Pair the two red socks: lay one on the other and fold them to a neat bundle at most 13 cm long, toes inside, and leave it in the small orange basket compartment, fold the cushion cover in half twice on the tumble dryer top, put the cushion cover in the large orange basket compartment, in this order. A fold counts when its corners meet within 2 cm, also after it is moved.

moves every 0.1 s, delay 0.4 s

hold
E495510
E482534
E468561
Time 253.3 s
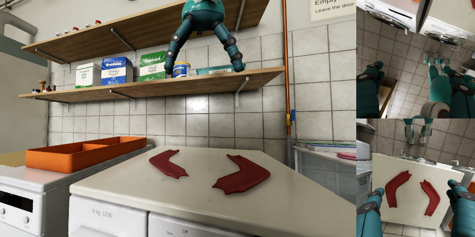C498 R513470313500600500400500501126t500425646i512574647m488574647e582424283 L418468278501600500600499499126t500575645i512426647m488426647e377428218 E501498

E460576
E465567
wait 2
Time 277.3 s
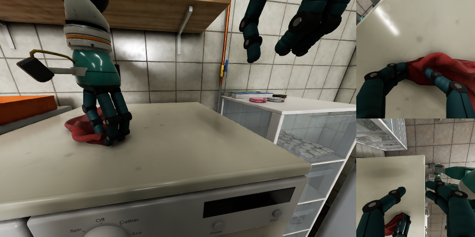C518 R531490295500600500518500402040t500471646i512528646m488528646e605441294 L463527307494600504415493552033t500526646i512476646m488476646e400446278 E490518

L496501502t500496500i500504500m500505500
L496502502t500496500i500504500m500505500
L496501502t500496501i500504501m500505500
L496501502t500497501i500504501m500505500
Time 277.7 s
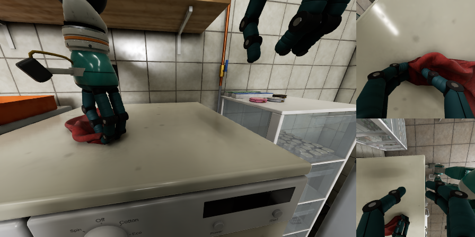C518 R531490295500600500518500402040t500471646i512528646m488528646e605441294 L462527308494600504415493552022t500519645i512480646m488481647e399446277 E490518

L496501502t500497501i500504500m500505500
L497502501t500496500i500505500m500505500
Lt500496500i500505500m500505500
Lt500496501i500505500m500505500
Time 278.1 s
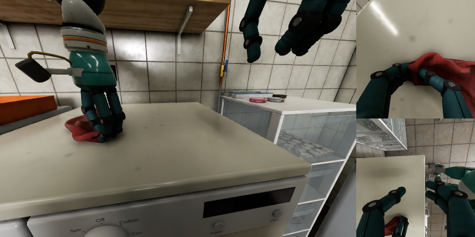C518 R531490295500600500518500402040t500471646i512528646m488528646e605441294 L460527309494600504415493552011t500514645i512484647m488486647e398446277 E490518

Lt500496501i500505500m500506500
L499499500498501498500t500498500i500506500m500506500
L498496500497502496500t500501499i500506499m500507499
L496490502495503492500i500507499m500507499
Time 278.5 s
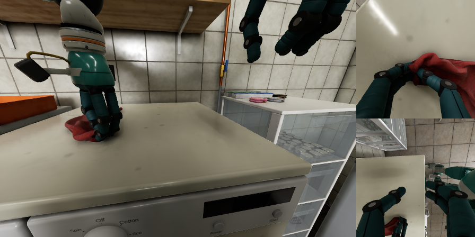C518 R531490295500600500518500402040t500471646i512528646m488528646e605441294 L460527310494600504415493552002t500509645i512489647m488491647e398446276 E490518

L493484504494505489500i500507499
L489481507493507489500t500498499i500501499m500503498
L486480509492508489500t500487495i500508496m500510495
L482481511492508489500t500476488i500515491m500517490
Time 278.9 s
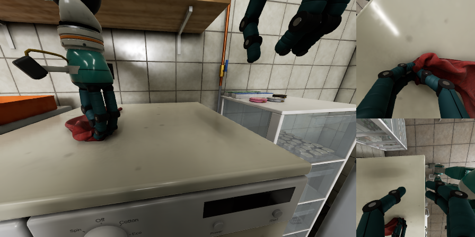C518 R531490295500600500518500402040t500471646i512528646m488528646e605441294 L459525310498600501416498554000t500510646i512493647m488495648e395447274 E490518

L478483514492508490500t500470483i500521488m500523487
L476487516492508491500
L476490517492508492500
L478496520492508492500t500473483
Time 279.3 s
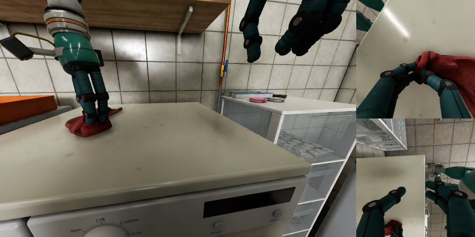C518 R531490295500600500518500402040t500471646i512528646m488528646e605441294 L454517313515598488423519561000t500510646i512495647m488497647e389448270 E490518

L480499523493508492500
L482503526492508493500
L484504528492508494500
L487508525494508495500
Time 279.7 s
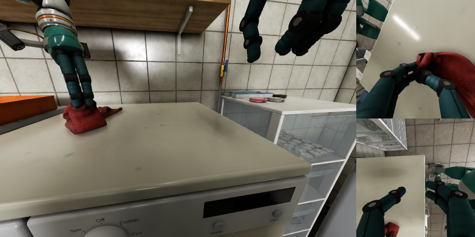C518 R531490295500600500518500402040t500471646i512528646m488528646e606441294 L444511319526593474434537566000t500509645i512495647m488498647e390452272 E490518

L489511521496507496500
L490513518498507498500
L491516516503508500500
L493517513507508501500
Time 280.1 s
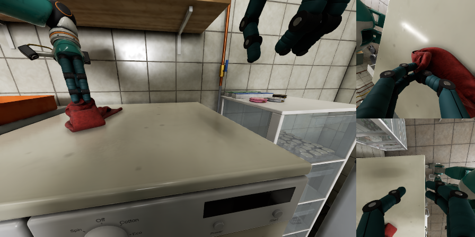C518 R531490295500600500518500402040t500471646i512528646m488528646e605441294 L437513330532585459447552567000t500508645i512495647m488498647e402459282 E490518

L496514508507506501500
L498509504504504501500
L498504502
hold
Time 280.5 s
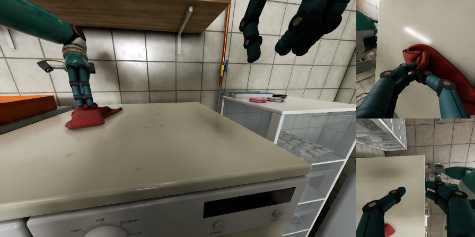C518 R531490295500600500518500402040t500471646i512528646m488528646e605441294 L433519337529584455457554573000t500508645i512495647m488498647e414465288 E490518

hold
hold
hold
Lt500481488i500514492m500515491
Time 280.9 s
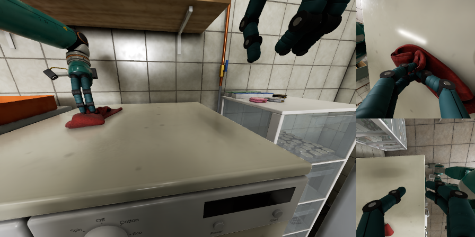C518 R531490295500600500518500402040t500471646i512528646m488528646e605441294 L432522339527587458461550577000t500508645i512495647m488498647e414466288 E490518

Lt500500497i500496498m500495498
Lt500517500i500480500m500478500
Lt500521501i500477500m500475500
Lt500521502i500478501m500476501
Lt500510501i500489501m500488500
Lt500503500i500497500m500496500
hold
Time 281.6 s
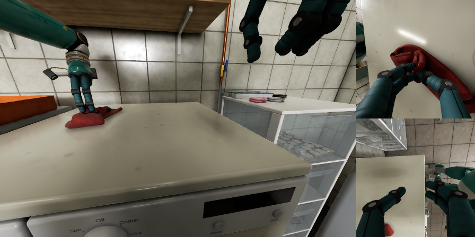C518 R531490295500600500518500402040t500471646i512528646m488528646e605441294 L432522339526587458460549577011t500515644i512486646m488488646e414466288 E490518

L500498502501500501500
L499496504503500501500
L497493507505500502500
L495491511507501504500
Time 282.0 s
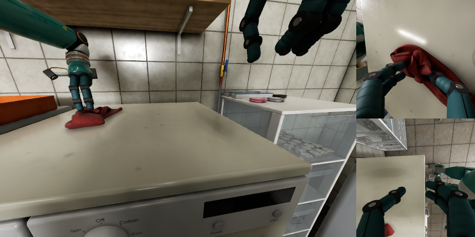C518 R531490295500600500518500402040t500471646i512528646m488528646e605441294 L432522339526587458460549577041t500530645i512472646m488472647e414466288 E490518

L496491515509504505500
L497491518510507504500
L499494517509508504500
L500496514508507503500
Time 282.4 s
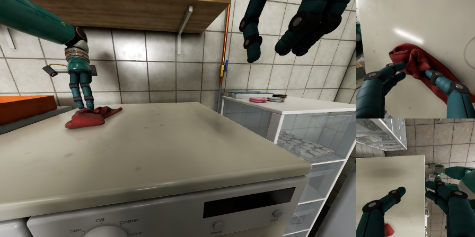C518 R531490295500600500518500402040t500471646i512528646m488528646e606441294 L430519342523591464459542581041t500529645i512472646m488472647e414463288 E490518

L500497512507507502500
L500498512507507503500
L501500515509509504500
L501502520511511504500
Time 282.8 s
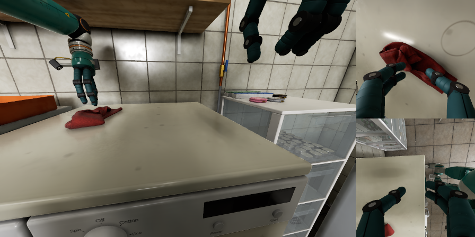C518 R531490295500600500518500402040t500471646i512528646m488528646e605441294 L429516349514596475467529590041t500529645i512472646m488472647e417460289 E490518

L500502518513510505500
L500501512516507506500
L500500508517506505500
L500500507517506505500e472487485
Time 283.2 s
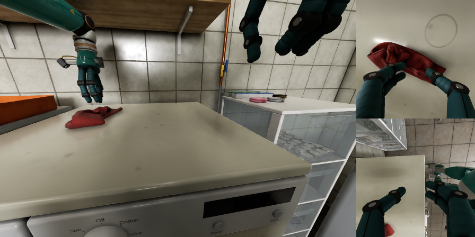C518 R531490295500600500518500402040t500471646i512528646m488528646e605441294 L429516357507599486479515597041t500529645i512472646m488472647e419458290 E490518

L501500508512505504500e485491490
L501500507506504502500e497496498
L500500505502503501500e501501501
L500500502e501501501
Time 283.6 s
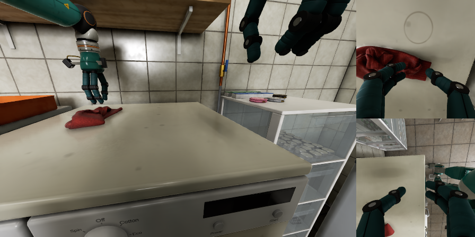C518 R531490295500600500518500402040t500471646i512528646m488528646e606441294 L429517362498599511489489599041t500529645i512472646m488472647e407453284 E490518

hold
L500500500
hold
L501502501498500500500
